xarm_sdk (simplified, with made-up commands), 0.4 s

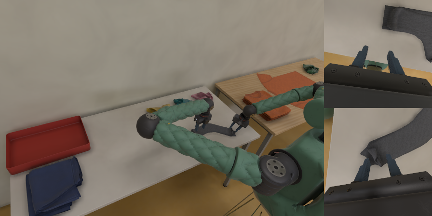R 594 -205 858, 19 14 -97, 77 59 24, 41. L 628 120 962, 0 0 -100, 2 -100 0, 50. Base. Camera -117 912 1990, 65 -41 -65, -47 -88 9
right.set_servo_cartesian([593.6, -204.6, 857.8, 166.3, 0.2, 127.1])
right.set_gripper_position(318)
left.set_servo_cartesian([628.2, 120.2, 961.9, -179.8, 0.0, 1.2])
left.set_gripper_position(383)
base.move(0.0, 0.0, 0.0)

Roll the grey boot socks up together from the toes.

right.set_servo_cartesian([594.6, -211.7, 830.1, 171.3, -0.1, 132.6])
right.set_gripper_position(349)
left.set_servo_cartesian([628.5, 120.2, 961.9, -179.8, 0.0, 1.2])
